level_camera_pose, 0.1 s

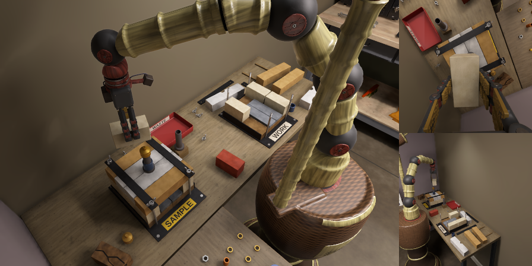R -217 627 589, -1 100 0, 37 0 -93, 56. Base. Camera 981, 0 74 67, 100 0 0
R446657397499600500537500407056 B500500500

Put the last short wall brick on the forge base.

R460658407500600500524500403044
